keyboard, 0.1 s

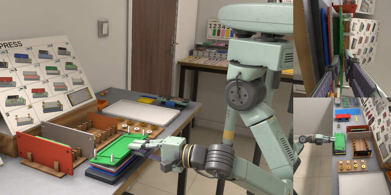R -17 399 740, -89 12 45, -11 -99 5, 10. Base. Camera 1306, 1 31 95, 100 -3 0

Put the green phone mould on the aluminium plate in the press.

> d7 r1 s4 x1
